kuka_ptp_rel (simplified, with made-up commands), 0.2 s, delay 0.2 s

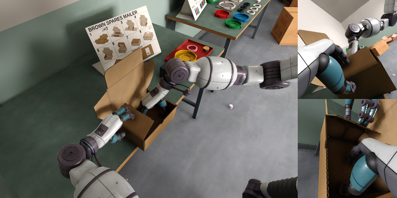R joints 40 24 -43 97 46 -65 -16, 627 14 802, 0 0 -100, 53 85 0, 68, tips 22 13 153, 30 102 154, 6 101 154. L joints 33 28 -13 78 110 -80 -84, 648 170 882, 6 -68 -73, -7 73 -68, 60, tips 21 -18 153, 30 -99 155, 6 -99 155. Torso joints 543. Base. Camera 296 481 1540, 41 -54 -74, -80 -60 0

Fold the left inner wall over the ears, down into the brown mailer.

R: GRIP(67.9)
L: PTP_REL {A1 1.77, A2 0.79, A3 -2.88, A4 1.28, A5 -4.16, A6 -0.05, A7 2.25}
L: GRIP(55.9)
L: SET_thumb({thumb_x 0.5, thumb_y -5.1, thumb_z -1.0})
L: SET_index({index_x -0.4, index_y 2.4, index_z -0.9})
L: SET_middle({middle_x 0.0, middle_y 1.0, middle_z 0.0})
